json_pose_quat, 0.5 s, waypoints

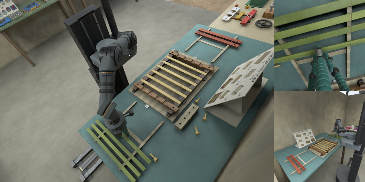R 481 -306 16, 0 0 -100, -88 -48 0, 30. Base. Camera 897 -393 869, -53 33 -78, 70 69 -18
{"arm": {"position": [0.481, -0.306, 0.016], "rotation": [0.001, -0.861, 0.509, 0.002], "gripper": 0.030}, "base": [0.000, 0.000, 0.000]}

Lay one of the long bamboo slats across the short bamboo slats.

{"arm": {"position": [0.482, -0.300, 0.043], "gripper": 0.020}, "base": [-0.001, 0.001, 0.000]}
